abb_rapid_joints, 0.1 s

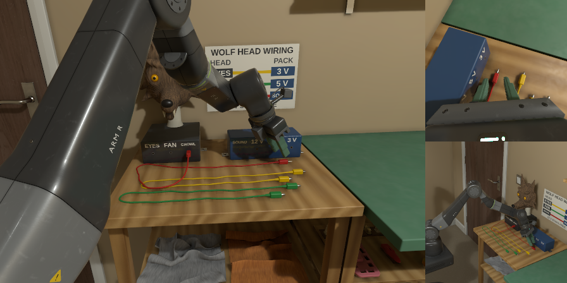R joints 26 52 64 -28 44 57, 641 -427 50, 20 -46 -87, -91 -41 0, 34. Torso joints 372. Camera -75 -206 347, 94 -3 -34, -4 -100 -3
MoveAbsJ [25.9,51.5,64.2,-27.7,43.7,56.8], vmax, fine, tool0;
g_MoveTo 33.8;
Set_torso [372.2];

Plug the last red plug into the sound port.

MoveAbsJ [26.0,52.2,64.0,-27.9,43.2,57.0], vmax, fine, tool0;
